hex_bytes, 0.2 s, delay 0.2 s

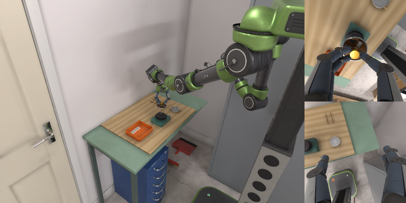R 391 660 1341, -29 85 44, 75 -8 66, 126, tips 0 -75 146, 12 74 147, -12 74 147. L 83 763 1204, 0 100 -1, 97 -1 -23, 19, tips 0 19 145, 12 -18 147, -12 -16 147. Base. Camera 1795, 1 53 85, 100 -2 0

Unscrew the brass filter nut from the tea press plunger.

8008008008008008000008008008008008008008008008008137FE8008037FD313FD4800800800800800800800800800800800800
